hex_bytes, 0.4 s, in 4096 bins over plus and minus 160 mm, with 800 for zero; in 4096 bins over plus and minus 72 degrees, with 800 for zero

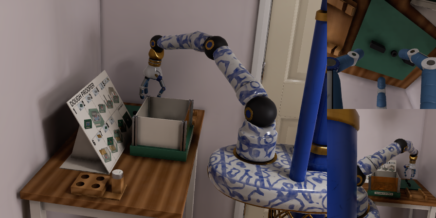R -44 646 1831, -14 99 2, -97 -14 17, 73, tips 0 -45 147, 38 22 147, -38 22 147. Base. Camera 767, 1 36 93, 100 -4 0

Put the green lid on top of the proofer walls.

7D88138448068007FB7BC800800800800800800800800800800800800
